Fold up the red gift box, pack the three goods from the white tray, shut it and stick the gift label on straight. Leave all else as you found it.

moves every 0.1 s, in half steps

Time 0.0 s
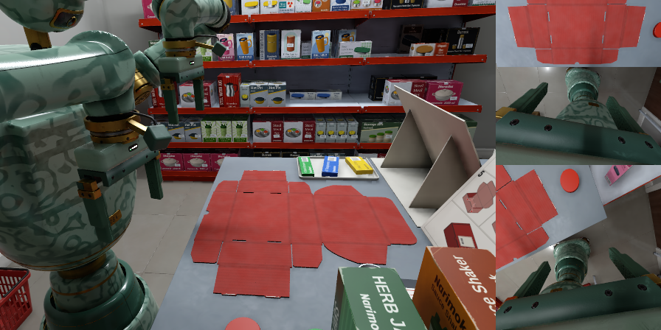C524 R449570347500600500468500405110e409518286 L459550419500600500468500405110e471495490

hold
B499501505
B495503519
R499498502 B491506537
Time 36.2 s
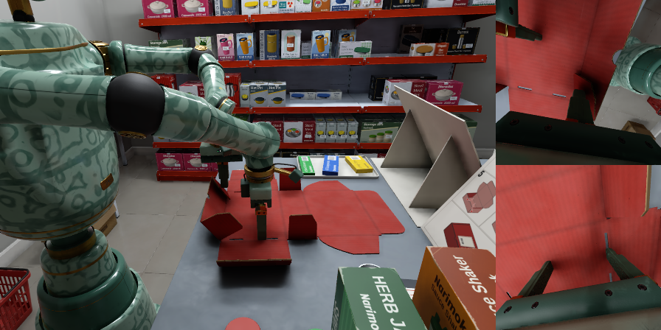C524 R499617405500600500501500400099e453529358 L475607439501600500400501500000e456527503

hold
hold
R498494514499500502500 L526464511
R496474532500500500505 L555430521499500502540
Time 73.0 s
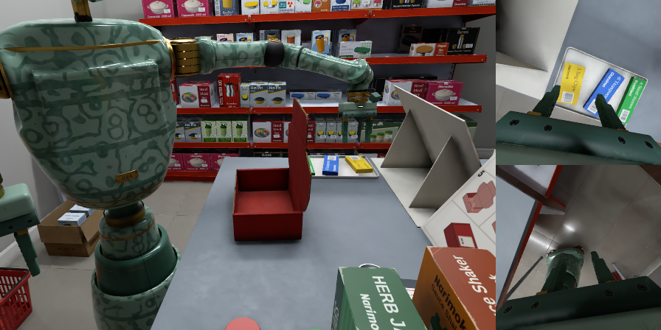C524 R409584329500600500423500436046e341502336 L582595487501598479400500493066e515524520

L519552499
L521564497500502500500
L516564500
L508554500
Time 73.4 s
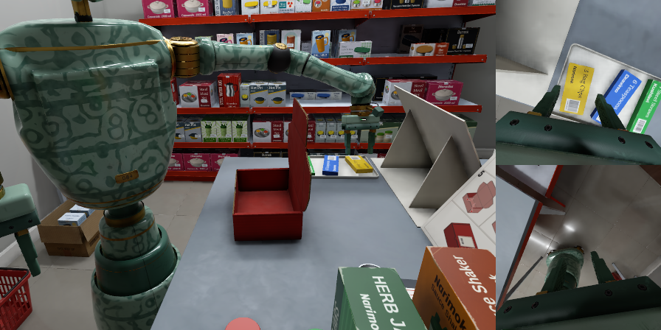C524 R409584329500600500423500436046e342502336 L586607488501598480400500494066e519528511

L502540501
L500528500
L500520500
L500512500
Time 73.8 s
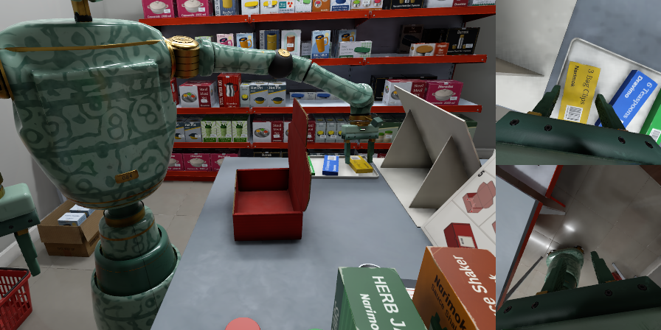C524 R409584329500600500423500436046e342502336 L586614488501598480400500494066e520532507

hold
hold
L499502502500500500494
hold
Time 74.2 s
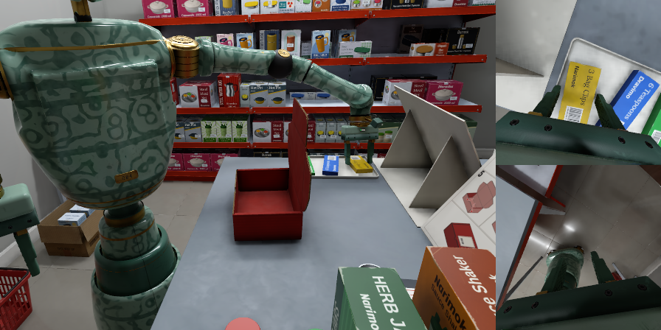C524 R409584329500600500423500436046e342502336 L586614488502598480400501494060e520532507

L498502499499500502494
hold
L498504499499500502494
hold
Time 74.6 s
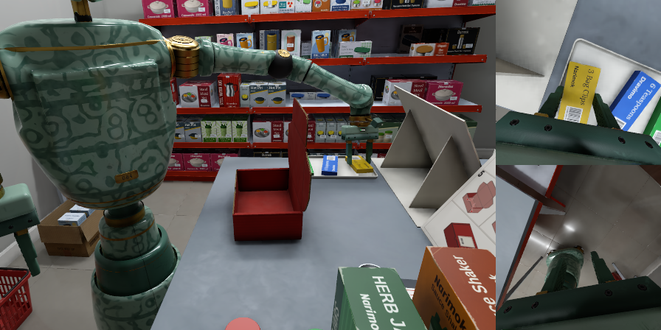C524 R409584329500600500423500436046e342502336 L586614488502598479400501494055e520532507

L498502501500500500494
hold
hold
hold
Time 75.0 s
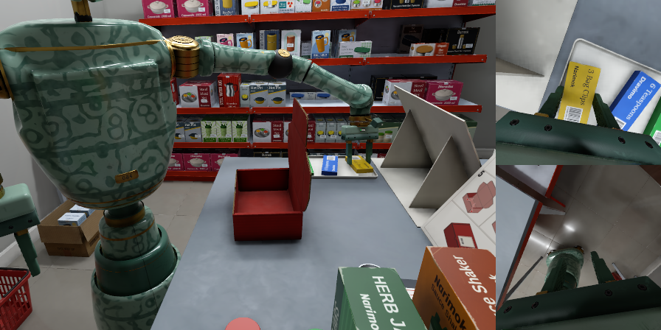C524 R409584329500600500423500436046e342502336 L586614488502598479400501494054e519532507

L500458500499498502500
L496416499500496500500
L481398495500490500500
L458408487500486500500
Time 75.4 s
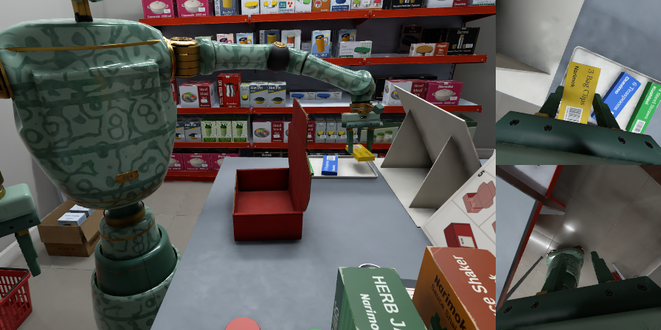C524 R409584329499600500423500436046e342502336 L586603487503598479400501492054e517526516

L436438475501482502500
L418464466501482502500
L407480461499482502500
L403486460499482502500
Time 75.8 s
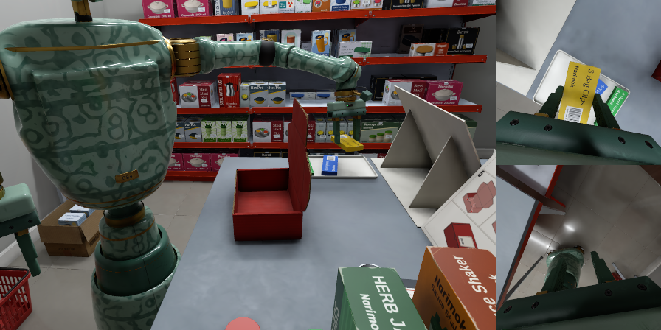C524 R409584329499600500423500436046e342502336 L569592480506598480403501477054e508523530

L403490460499482502500
L411490462499482502500e477504531
L443494474
hold
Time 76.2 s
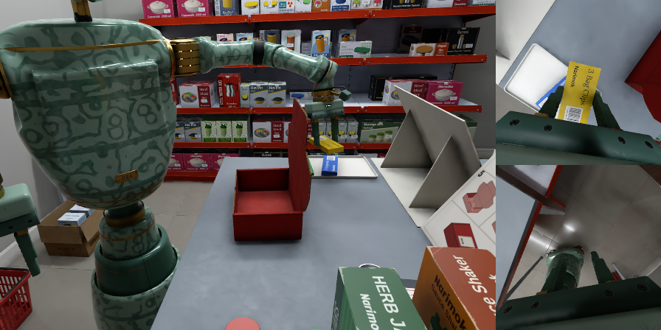C524 R409584329500600500423500436046e342502336 L552590472508598480406501466054e503524537

L496500499
hold
hold
B500499509
